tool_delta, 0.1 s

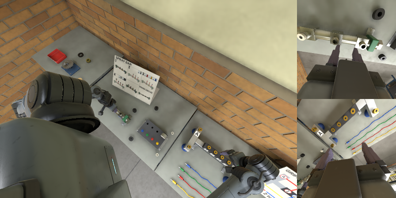R 429 735 -45, 0 100 0, 38 0 -92, 94. L -276 919 319, 0 100 0, 77 0 -64, 42. Base. Camera 1046, 0 91 40, 100 0 0

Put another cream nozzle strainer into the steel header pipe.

R500500500 L496558503500500500500
